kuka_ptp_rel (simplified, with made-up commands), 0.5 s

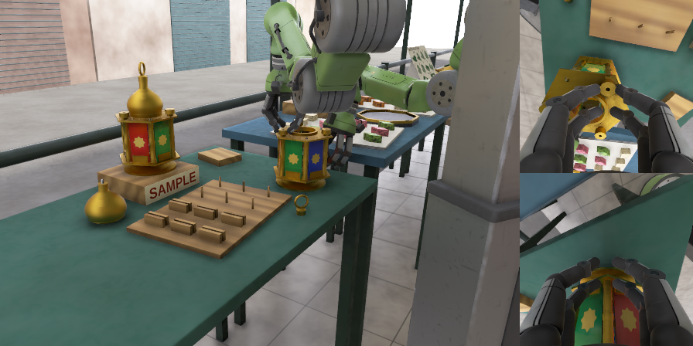R joints -8 18 -6 84 161 120 -40, 492 -44 41, -6 37 -93, -98 -18 0, 16, tips 19 -16 146, 18 16 147, -18 17 146, -18 -16 146. L joints -12 -13 49 80 129 142 5, 474 97 164, 9 -9 -99, 69 73 -1, 19, tips 19 19 146, 18 -16 146, -18 -13 144, -18 14 144. Torso joints 804. Base. Camera -495 582 422, 87 -37 -34, -39 -92 0

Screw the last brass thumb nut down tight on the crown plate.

R: PTP_REL {A1 0.00, A2 -0.05, A3 0.02, A4 0.07, A5 -0.02, A6 0.04, A7 -0.01}
L: PTP_REL {A1 0.02, A2 -0.38, A3 0.97, A4 -0.87, A5 0.33, A6 0.06, A7 -4.74}
L: GRIP(0.5)
L: SET_thumb({thumb_x -0.1, thumb_y -22.0, thumb_z -14.7})
L: SET_index({index_x 0.0, index_y 25.7, index_z -21.5})
L: SET_middle({middle_x 0.0, middle_y 25.6, middle_z -18.2})
L: SET_ring({ring_x 0.0, ring_y -25.3, ring_z -18.4})
